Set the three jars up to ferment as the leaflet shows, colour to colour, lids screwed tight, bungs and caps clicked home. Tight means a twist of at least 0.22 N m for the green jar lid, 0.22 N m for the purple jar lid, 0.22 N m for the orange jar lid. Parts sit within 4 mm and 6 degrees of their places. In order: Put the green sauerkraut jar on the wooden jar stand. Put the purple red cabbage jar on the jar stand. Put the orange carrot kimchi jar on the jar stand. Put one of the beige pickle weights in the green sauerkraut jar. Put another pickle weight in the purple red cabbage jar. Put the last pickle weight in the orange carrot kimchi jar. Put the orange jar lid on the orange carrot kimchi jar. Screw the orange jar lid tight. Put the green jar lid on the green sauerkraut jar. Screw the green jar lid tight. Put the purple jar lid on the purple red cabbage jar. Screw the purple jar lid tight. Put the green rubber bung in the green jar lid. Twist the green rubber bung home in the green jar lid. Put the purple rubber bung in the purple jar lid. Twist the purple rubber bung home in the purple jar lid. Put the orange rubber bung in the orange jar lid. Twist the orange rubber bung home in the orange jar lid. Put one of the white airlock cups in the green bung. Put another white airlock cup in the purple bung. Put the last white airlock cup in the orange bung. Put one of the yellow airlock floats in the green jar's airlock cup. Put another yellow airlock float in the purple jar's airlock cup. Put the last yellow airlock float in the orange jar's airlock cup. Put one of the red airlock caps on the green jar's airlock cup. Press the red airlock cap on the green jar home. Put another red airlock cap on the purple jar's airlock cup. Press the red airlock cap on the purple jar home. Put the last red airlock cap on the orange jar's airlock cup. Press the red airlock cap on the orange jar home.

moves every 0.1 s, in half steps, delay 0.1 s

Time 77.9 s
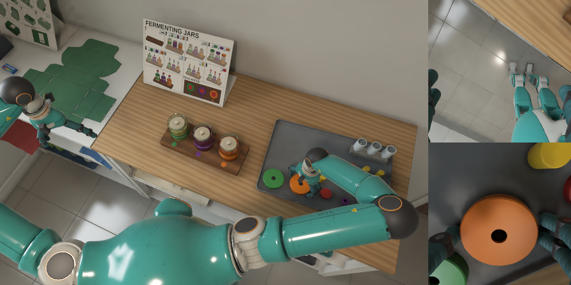C563 R567761338500600500566500425076t500454646i512546647m488547647e587657282 L374682352500600499599500511126t500575645i512426647m488426647e329649300

Rt500495500i500500499m500499500
Rt500509499i500490499m500490499
Rt500526496i500480498m500479498
Rt500539491i500472496m500471495
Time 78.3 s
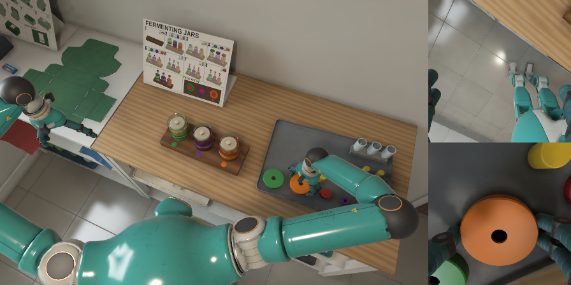C563 R567761338500600500566500425074t500453646i512543646m488545647e587657282 L374682353500600499599500511126t500575645i512426647m488426647e329650300

Rt500536492
Rt500539489i500469494m500467493
Rt500539490i500468494m500466493
Rt500538490
hold
R500498500500498500500
R500482500500492500500
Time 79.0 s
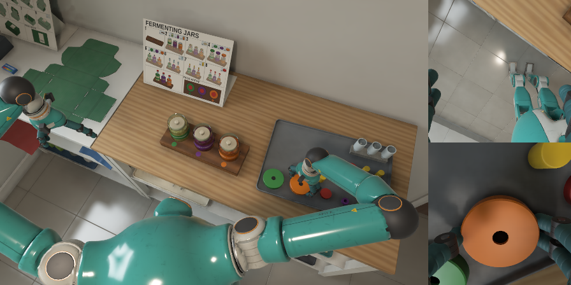C563 R567761338500600500566500425071t500456645i512543646m488545646e587657282 L374682353500600499599500511126t500575645i512426647m488426647e329649300

R496462502500484500500
R489440505500460500500
R478428510500432500500
R463430520500420500500
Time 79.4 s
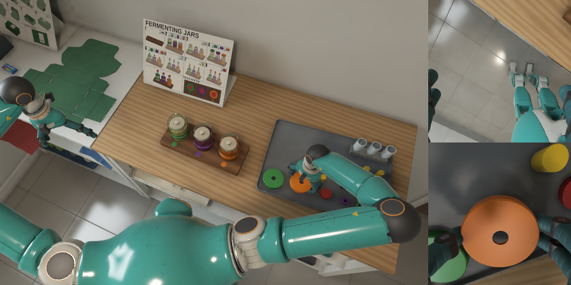C563 R566751339500600500581500441071t500455645i512543646m488545646e585653278 L374682352500600499599500511126t500575645i512426647m488426647e329649300

R447440527500418500500
R436454532500418500500
R430462535500418500500
R428466536501418502500
